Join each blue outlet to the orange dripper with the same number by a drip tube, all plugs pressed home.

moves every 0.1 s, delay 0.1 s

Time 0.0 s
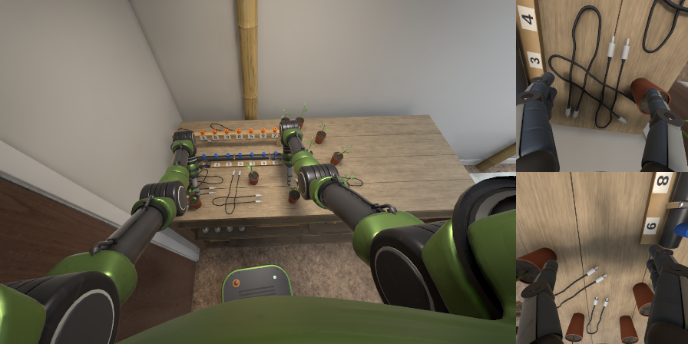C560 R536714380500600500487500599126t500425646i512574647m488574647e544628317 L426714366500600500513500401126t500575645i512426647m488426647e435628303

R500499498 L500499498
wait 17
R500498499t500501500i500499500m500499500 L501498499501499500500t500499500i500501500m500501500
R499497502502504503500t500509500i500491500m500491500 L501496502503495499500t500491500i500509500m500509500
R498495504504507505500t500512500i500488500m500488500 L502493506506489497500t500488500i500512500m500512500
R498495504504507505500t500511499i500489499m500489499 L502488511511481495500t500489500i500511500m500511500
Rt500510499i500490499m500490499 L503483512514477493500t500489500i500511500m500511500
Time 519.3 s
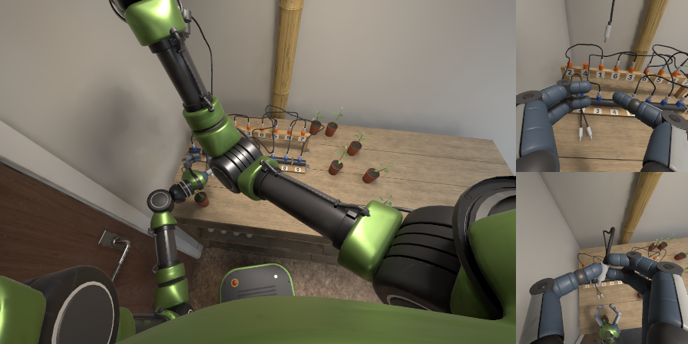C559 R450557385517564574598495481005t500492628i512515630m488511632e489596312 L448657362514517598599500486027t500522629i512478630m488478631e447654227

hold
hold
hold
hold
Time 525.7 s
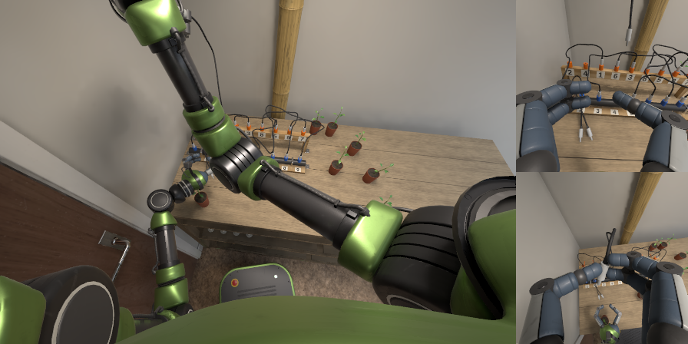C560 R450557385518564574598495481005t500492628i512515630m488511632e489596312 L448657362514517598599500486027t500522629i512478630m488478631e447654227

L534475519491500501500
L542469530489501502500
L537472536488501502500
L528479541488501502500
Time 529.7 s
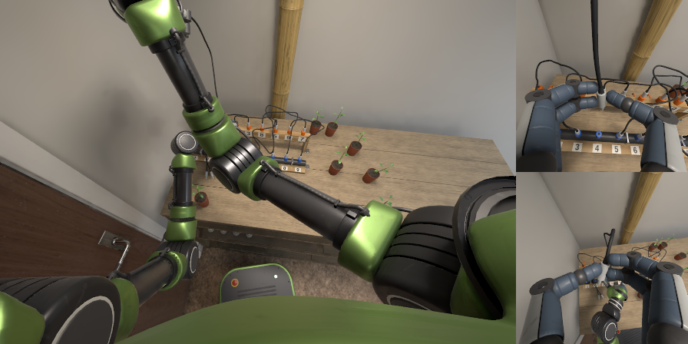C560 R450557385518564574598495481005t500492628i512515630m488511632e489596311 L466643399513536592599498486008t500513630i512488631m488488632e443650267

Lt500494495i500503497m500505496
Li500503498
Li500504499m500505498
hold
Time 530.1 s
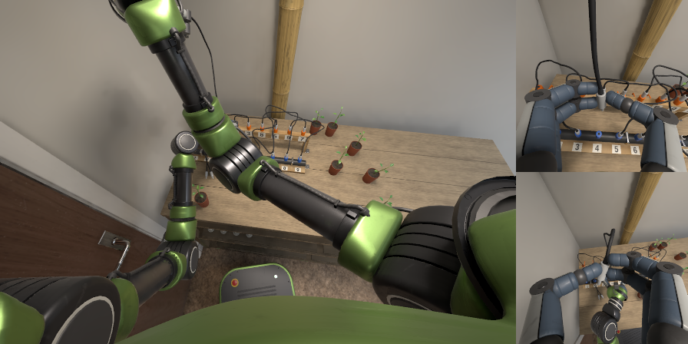C560 R450557385518564574598495481005t500492628i512515630m488511632e489596311 L466643399514536592599498486007t500512628i512488629m488488630e443650267

Lt500497498i500502499m500503498
Lt500503500i500497500m500498499
Lt500509501i500492501m500492500
Lt500510502i500491502m500491501
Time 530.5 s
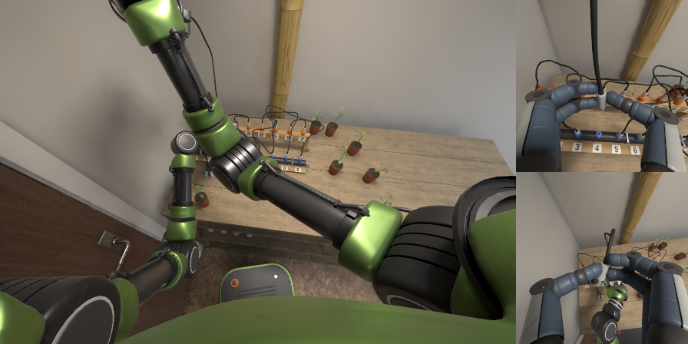C560 R450557385518564574598495481005t500492628i512515630m488511632e489596311 L466643399514536592599498486008t500513628i512488629m488488630e443650267

Li500493501m500492501
hold
Lm500498500
hold
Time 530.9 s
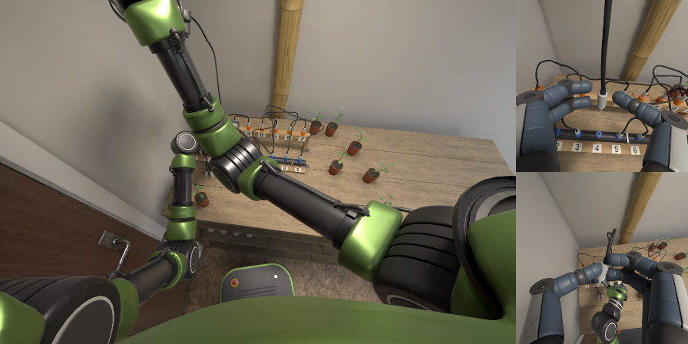C560 R450557385518564574598495481005t500492628i512515630m488511632e489596311 L466643399514536592599498486026t500522630i512479631m488479631e443650267

hold
hold
hold
hold
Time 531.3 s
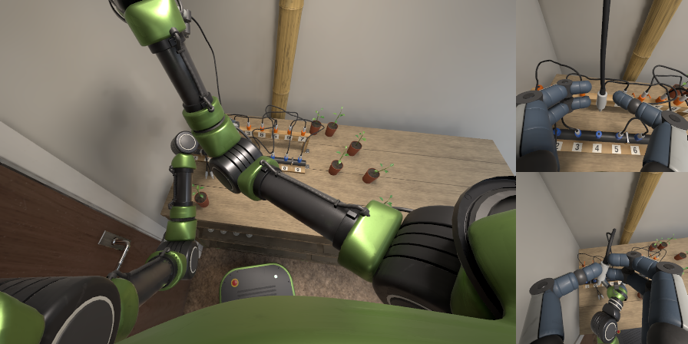C560 R450557385518564574598495481005t500492628i512515630m488511632e489596311 L466643399514536592599498486027t500523630i512479631m488478631e443650267

hold
L501498498500500499500
L500498497500500498500
hold
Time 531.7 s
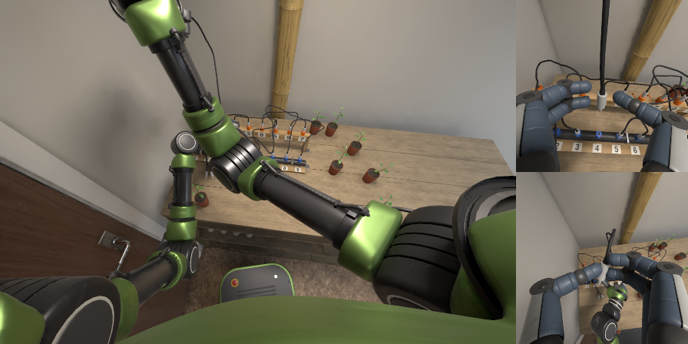C560 R450557385518564574598495481005t500492628i512515630m488511632e489596311 L467643399514536592599498486027t500523630i512479631m488478631e443650267

hold
hold
L501499498501500500500t500496500i500504500m500504500
L500499498t500495500i500505500m500505500
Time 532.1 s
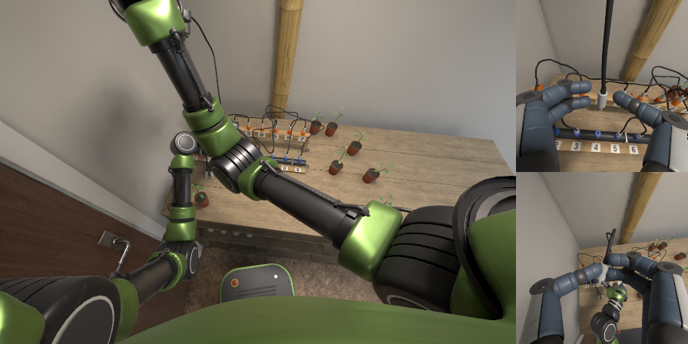C560 R450557385518564574598495481005t500492628i512515630m488511632e489596311 L466643398514536592599496486027t500523630i512479631m488478631e443650267

Lt500495500i500505500m500505500
Lt500495500i500505500m500505500
Lt500495500i500505500m500505500
Lt500495500i500505500m500505500
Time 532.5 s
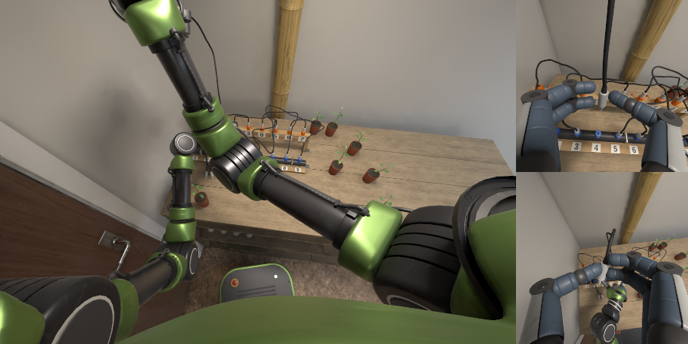C560 R450557385518564574598495481005t500492628i512515630m488511632e489596311 L466643398514535593599496486015t500516630i512485631m488484631e443651266

Lt500496500i500505500m500505500
Lt500498498i500502499m500502499
Lt500496497i500502498m500503498
R502499499 Lt500491495i500506497m500506497
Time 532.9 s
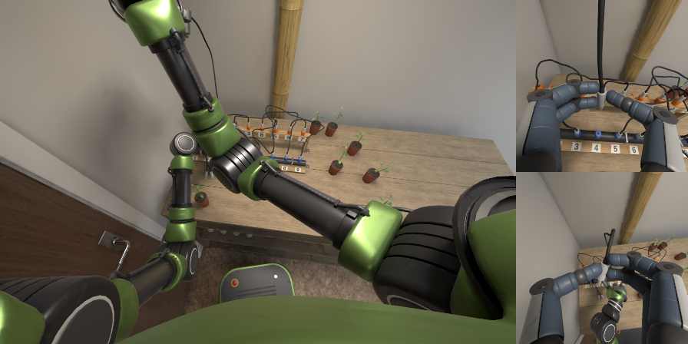C560 R450557385518564574598495481005t500492628i512515630m488511632e489596311 L466643398514535593599496486008t500513629i512489631m488488631e443651266

R504501501501500499500 L501498498t500489494i500508496m500508496
R507503505502499499500 L500496497
R512507510502497498500 L498493496499501501500t500490494m500508496
R517510515503496497500 L495490496498502501500
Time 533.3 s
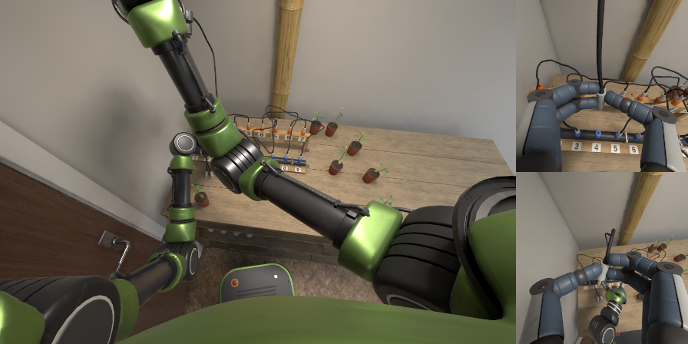C560 R452558386518563575598494482005t500492628i512515630m488511632e489596311 L466642398514535593599496486005t500511628i512489630m488488630e443651266

R523515520504495495500 L493486496497502502500
R529520525505494494500 L490483495497502502500
R534526528507492493500 L486477495496502502500
R539532530508490492500 L482471496495502502500
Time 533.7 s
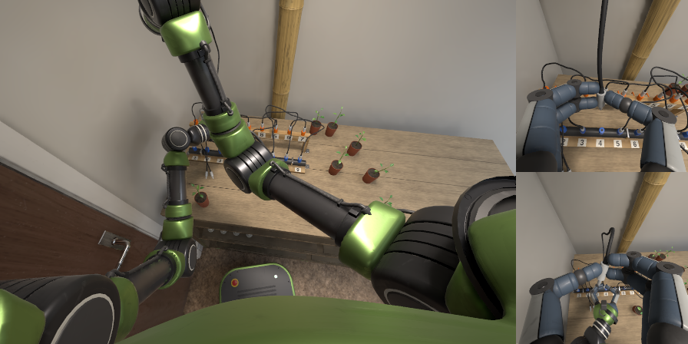C560 R459564394516559579599489488005t500492628i512515630m488511632e496602314 L463637396516539591599498484005t500511628i512489630m488488630e442650268

R542538531509488490500 L479463497494501502500
R544543530510486490500 L476458498494501503500
R543550526511485490500 L475450498494500503500
R540554521512484490500 L476445498495499503500
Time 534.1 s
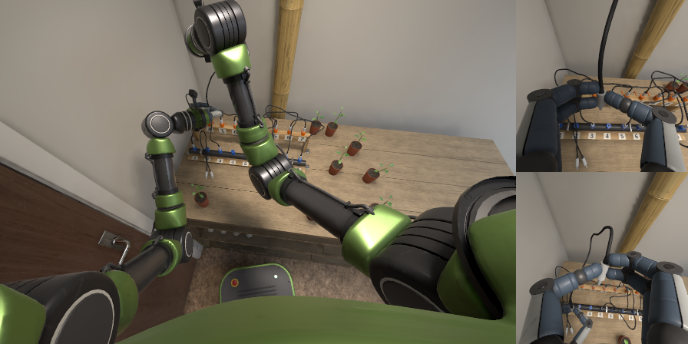C560 R473577405510548587598478501004t500492628i512515630m488511632e510615315 L454625395516545588598499482005t500511628i512489630m488488630e439647276

R531557513512483491500 L480439498495498503500
R521558506511482493500 L485435498
R509559498510482495500 L494431498498499502500
R500559492510482498500 L502430498499500502500
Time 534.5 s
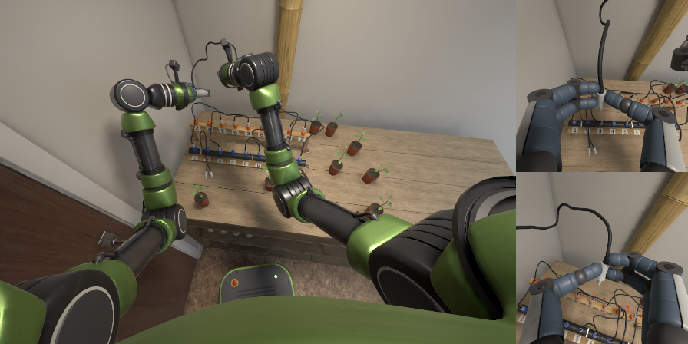C560 R483598410495535594593467518004t500492628i512515630m488511633e526632307 L447603395513550585599501484005t500511628i512489630m488488630e434639290

R491558487509483500500 L511430497500501502500
R486555483508485501500 L517432495502501502500
R482549481506487502500 L523439493503502501500
R480543480505489503500 L526446492503503501500
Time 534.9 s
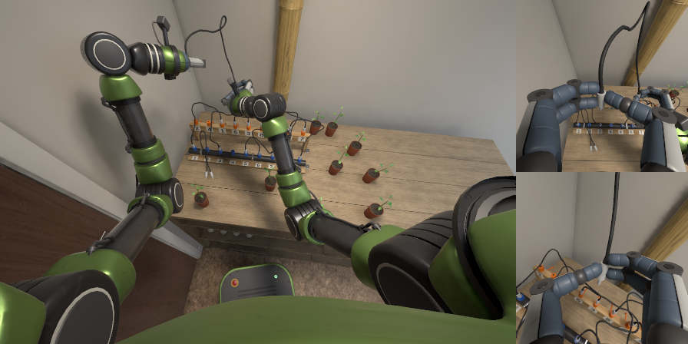C560 R479618406476525594588464532004t500492628i512515630m488511633e535643293 L451579394513550586598504483005t500511628i512489630m488488630e433626305

R480537480503490504500 L527454491503503500500
R480533481502492504500 L528460490503504500500
R480528482501493504500 L528467490503504500500
R481524484501494503500 L527472490503504500500
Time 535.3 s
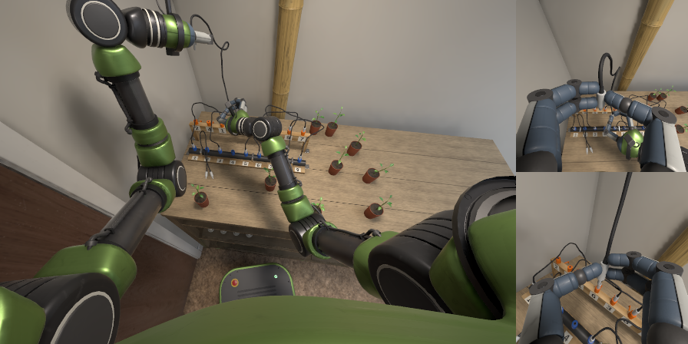C560 R471631400464520591585466540005t500492628i512515629m488511633e538648284 L460563392516547587598505479005t500511628i512489630m488488630e436616313

R487515489501496502500 L519482492502503500500
hold
hold
hold
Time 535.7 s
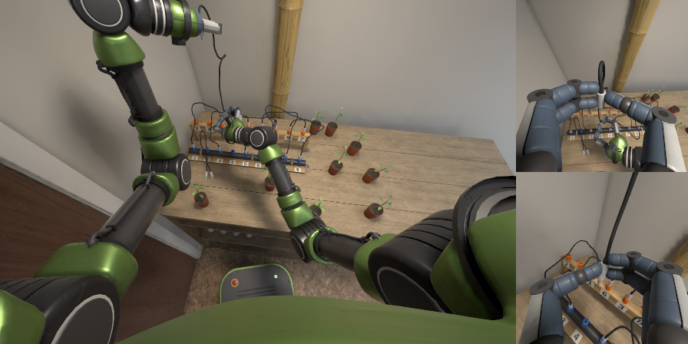C560 R467636396460518590584468544005t500492628i512515629m488511633e539650280 L466558390519546587597505476005t500511628i512489630m488488630e440612317

hold
hold
hold
Rt500502499i500499500m500495498
Rt500501500i500499500m500499500
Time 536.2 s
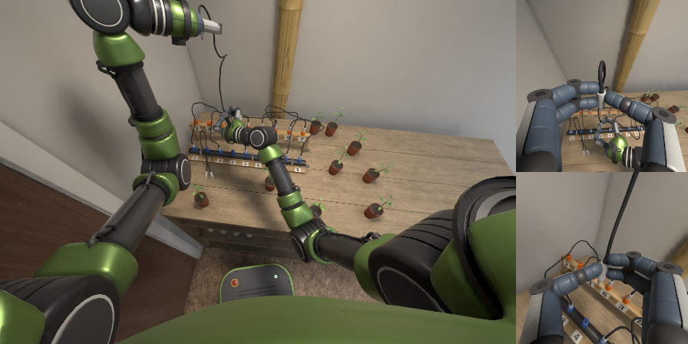C560 R467636396460518590584468544005t500492628i512515629m488511633e539650280 L466558390519546587597505476005t500511628i512489630m488488630e440612317

Rt500499500i500502500m500501500
Rt500497500i500503500m500503499
Rt500496500i500505500m500503499
Rt500490500i500508500m500509498
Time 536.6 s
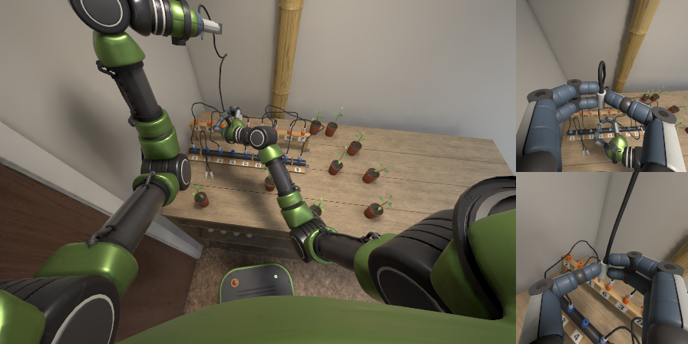C560 R467636396460518590584468544008t500490628i512517630m488513633e539650280 L466558390519545587597505476005t500511628i512489630m488488630e440612317

Rt500490501i500507501m500509499
Rt500492501i500503501m500506499
Ri500499501
Rm500500499
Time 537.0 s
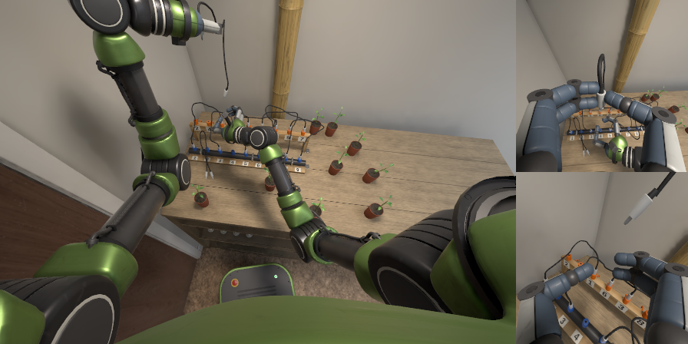C560 R467636396460518590584468544026t500480629i512524630m488521632e539650280 L466558390519545587597505476005t500511628i512489630m488488630e440612317

Rt500499500i500498500
hold
R503498493t500499500
R508494482
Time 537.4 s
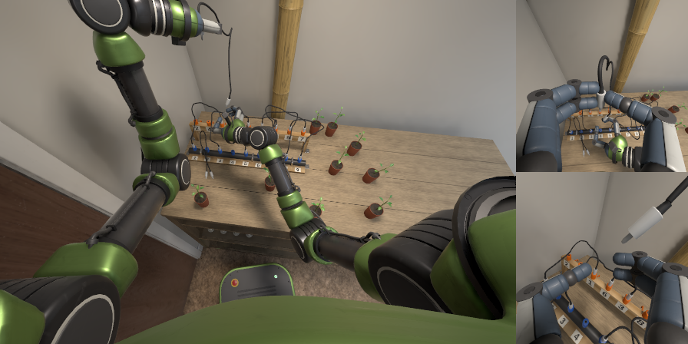C560 R467636396460518590584468544026t500478629i512522631m488521631e539650280 L466558390519545587597505476005t500511628i512489630m488488630e440612317

R514494467500500502500
R520497452499501505500
R523509446497502510500
R522524449495503514500
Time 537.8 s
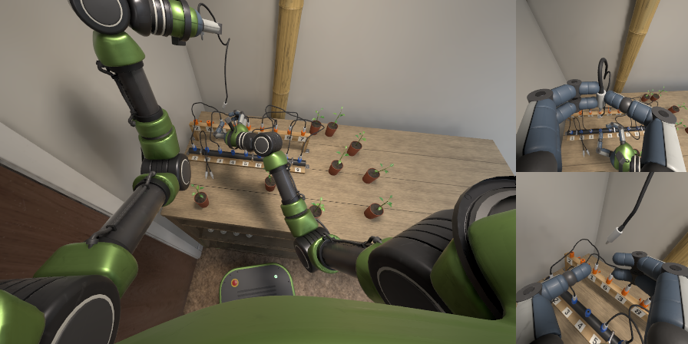C560 R471635387460518590585470544027t500477629i512522631m488521631e543652272 L466558389519546587597505476005t500511628i512489630m488488630e440612316

R518535457494504516500
R513537465494505516500
R510532473494505513500
R508526480495504511500
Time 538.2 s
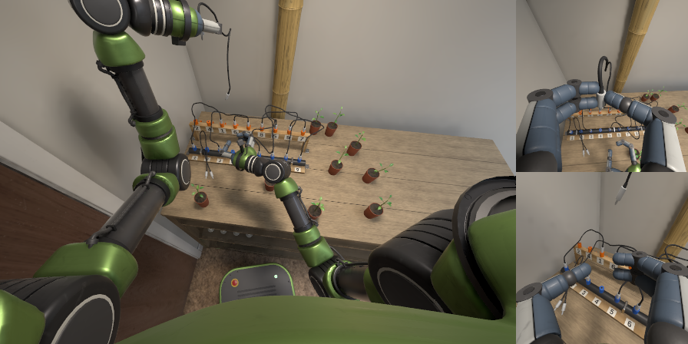C559 R477645371461517591590488541027t500477629i512522631m488521631e552655253 L466558390519545587597505476005t500511628i512489630m488488630e440612317

R505517487497503507500
R503509493
hold
hold
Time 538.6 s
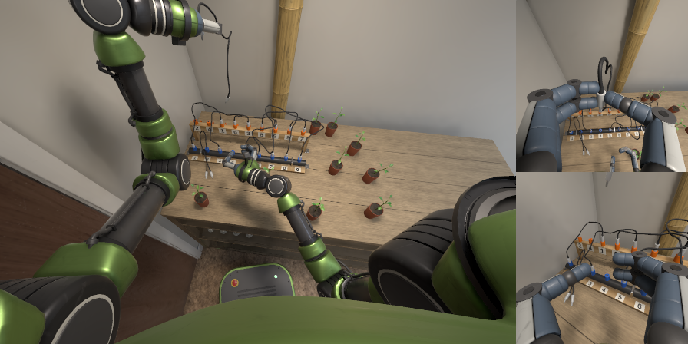C560 R480652366463517591593499538027t500477629i512522631m488521631e556655245 L466558390519545587597505476005t500511628i512489630m488488630e440612317

R500499499
hold
hold
hold
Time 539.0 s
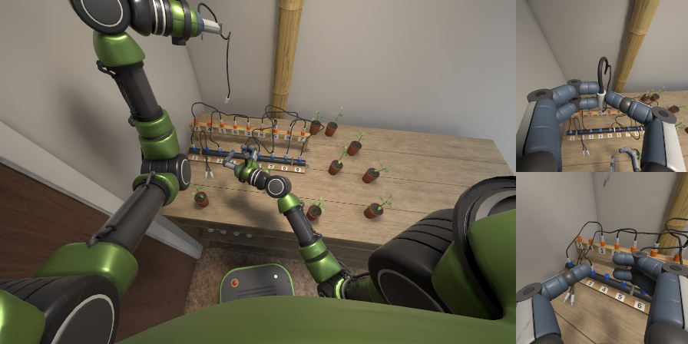C560 R480652366463517591593499537027t500477629i512522631m488521631e556655245 L466558390519545587597505476005t500511628i512489630m488488630e440612317

hold
hold
hold
hold
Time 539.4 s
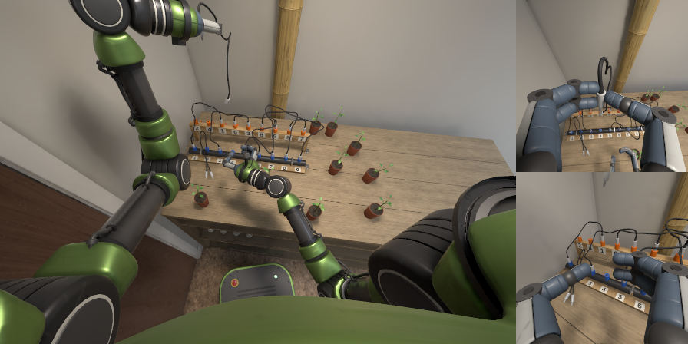C560 R480652366463517591593499537027t500477629i512522631m488521631e556655245 L466558390519545587597505476005t500511628i512489630m488488630e440612317

hold
hold
hold
hold
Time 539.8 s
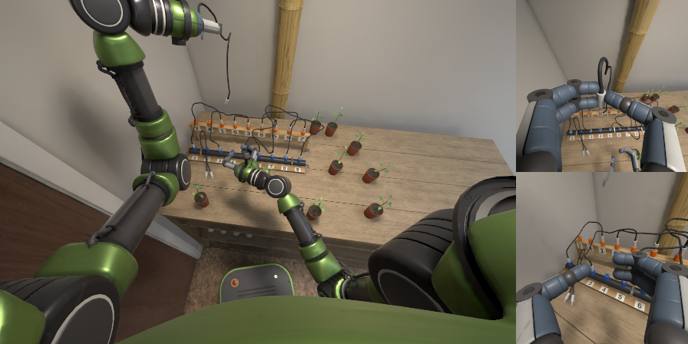C560 R480652366463517591593499537027t500477629i512522631m488521631e556655245 L466558390519545587597505476005t500511628i512489630m488488630e440612317

hold
R491481510498503506500
R483462521497506512500
R479451533496508516500
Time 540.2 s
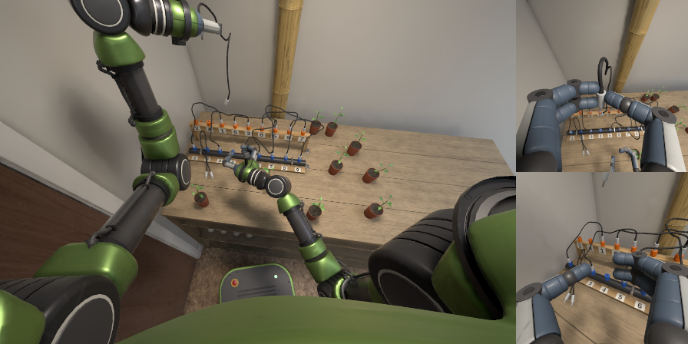C560 R479651367464517592593501537027t500477629i512522631m488521631e555655246 L466558390519545587597505476005t500511628i512489630m488488630e440612317

R481454539495509516500
R486461544495509516500
R490467545496509516500
R494473545496509516500
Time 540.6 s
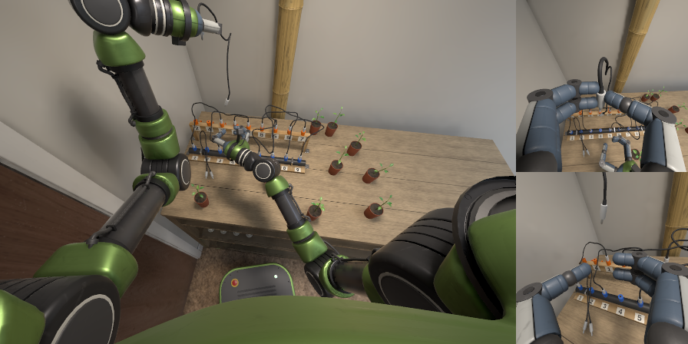C560 R473635380470516594594521526027t500477629i512522631m488521631e548655260 L466558390519546587597505476005t500511628i512489630m488488630e440612317

R496477544496508514500
R498482540498506510500
R499485534499503505500
R500490526
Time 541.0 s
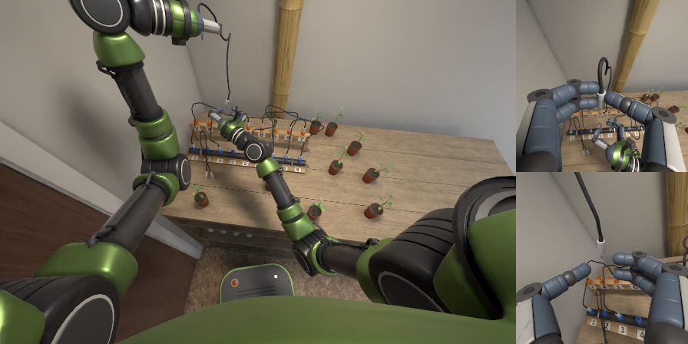C560 R471627396477516596591538516027t500477629i512522631m488521631e540652274 L466558390519545587597505476005t500511628i512489630m488488630e440612317

R500492518
hold
R501497503 L501499498
hold
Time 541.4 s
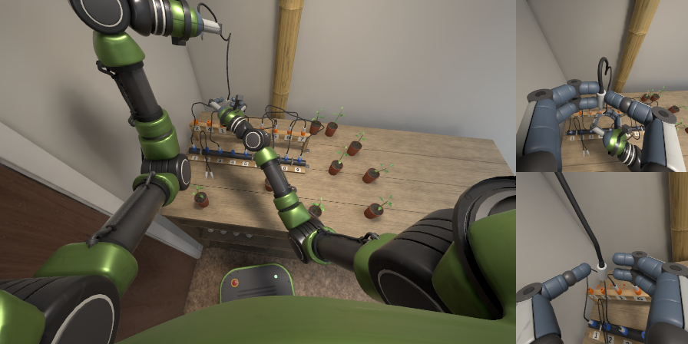C560 R471624404478516596591539515027t500477629i512522631m488521631e538649280 L466558390519545587597505476005t500511628i512489630m488488630e440612316

hold
hold
R501499494
R503498488
